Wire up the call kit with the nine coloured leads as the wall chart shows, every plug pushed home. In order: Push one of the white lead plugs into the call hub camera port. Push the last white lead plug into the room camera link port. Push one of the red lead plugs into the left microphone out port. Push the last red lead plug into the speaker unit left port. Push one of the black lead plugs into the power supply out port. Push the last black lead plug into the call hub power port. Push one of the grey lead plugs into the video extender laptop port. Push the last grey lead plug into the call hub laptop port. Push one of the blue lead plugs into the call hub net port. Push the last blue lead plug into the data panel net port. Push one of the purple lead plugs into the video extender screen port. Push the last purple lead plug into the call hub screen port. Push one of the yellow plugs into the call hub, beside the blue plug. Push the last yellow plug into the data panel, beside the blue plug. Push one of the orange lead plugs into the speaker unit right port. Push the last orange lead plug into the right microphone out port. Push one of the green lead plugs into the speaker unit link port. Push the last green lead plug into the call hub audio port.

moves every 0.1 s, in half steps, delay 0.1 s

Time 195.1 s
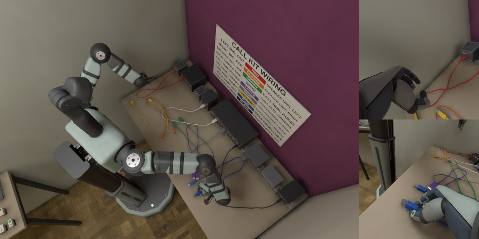C565 R496852291462586466454515588005t512527605i513552605m505537563r492534556e504753308 L424804453518598510547500412010t514477591i515445592m506463562r491466555e390706427

Rt500504499i500499500
R497498500t501513496i501489497m500500498r500500499
R497496500t503522491i504480491m500500497r500500497
Rt504527487i506474486
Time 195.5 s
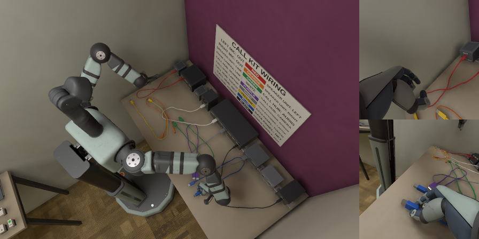C565 R496852291462586466454515588002t512529604i513551605m505537562r492534555e504753308 L424804453518598510547500412010t514477591i515445592m506463562r491466555e390706427

Rt503519492i504481491m500500497
Rt502511496i502489496r500500498
Rm500500497r500500498
Rt502513496i502490497r500500498
Rm500500497r500500498
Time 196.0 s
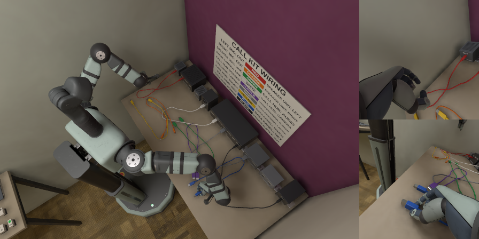C565 R496852291462586466454515588002t512529604i513549605m505537558r492534552e504753308 L424804453518598510547500412010t514477591i515445592m506463562r491466555e390706427

hold
Rt501512496i501488496m500500498r500500498
Rm500500498r500501498
hold
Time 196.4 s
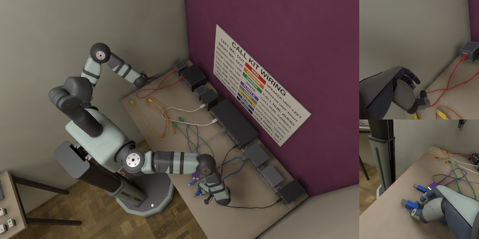C565 R496852291462586466454515588001t512530604i513550605m505537555r492534550e504753308 L424804453518598510547500412010t514477591i515445592m506463562r491466555e390706427

hold
R497492500m500501498r499501499
R497482500
R498458504501502501500
